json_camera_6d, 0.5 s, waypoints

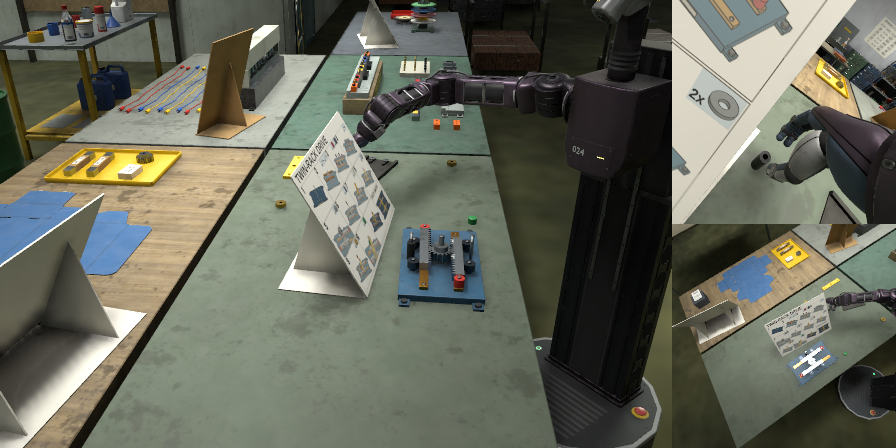R 30 -132 1682, 0 94 33, -99 -5 14, 32, tips 12 17 105, 20 61 105, 5 62 105, -8 33 56, -18 33 50. Base. Camera 739, -2 -89 -46
{"arm": {"position": [0.030, -0.132, 1.682], "rotation": [-0.143, 0.331, -0.933, -0.990, -0.047, 0.135], "gripper": 0.032, "thumb": [0.012, 0.017, 0.105], "index": [0.020, 0.061, 0.105], "middle": [0.005, 0.062, 0.105], "ring": [-0.008, 0.033, 0.056], "little": [-0.018, 0.033, 0.050]}, "base": [0.000, 0.000, 0.000]}

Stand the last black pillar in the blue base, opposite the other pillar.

{"arm": {"position": [0.031, -0.111, 1.690], "rotation": [-0.141, 0.332, -0.932, -0.990, -0.049, 0.133], "gripper": 0.032, "thumb": [0.012, 0.018, 0.104], "index": [0.020, 0.061, 0.105], "middle": [0.005, 0.062, 0.105], "ring": [-0.008, 0.034, 0.055], "little": [-0.017, 0.033, 0.050]}, "base": [0.000, 0.000, 0.000]}
